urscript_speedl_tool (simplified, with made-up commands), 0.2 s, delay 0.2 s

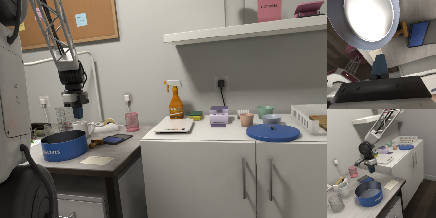R -403 196 1024, 0 100 0, 50 0 86, 0. Camera 375, -2 19 98, 100 8 0

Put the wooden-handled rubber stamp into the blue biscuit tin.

speedl(in_tool([0.012, 0.054, 0.015, 0.04, -0.10, 0.65]), a=5)
rq_move(146)
